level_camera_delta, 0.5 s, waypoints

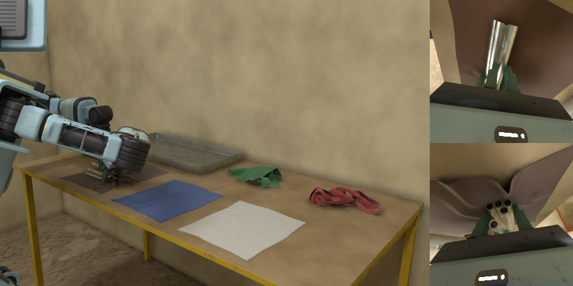R -408 547 1514, -43 82 37, -65 0 -76, 49. L -444 512 1560, 0 100 -1, 65 1 76, 16. Base. Camera 1366, 0 26 97, 100 -1 0

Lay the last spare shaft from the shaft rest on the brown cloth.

R500500500500500500499 L500506500500500500492 B500500500
